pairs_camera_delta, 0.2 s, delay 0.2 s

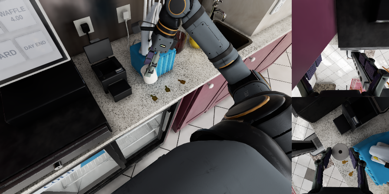R 8 -113 546, -34 58 74, -3 -80 60, 54. L -467 150 262, -2 55 83, 83 -45 32, 106. Camera 565, 1 -55 -83

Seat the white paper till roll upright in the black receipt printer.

R: position x=-109 y=-29 z=+14 rotation rx=+5.8 ry=-3.2 rz=+16.8 grip=-9 | L: position x=+0 y=+0 z=+0 rotation rx=+0.0 ry=+0.1 rz=+0.0
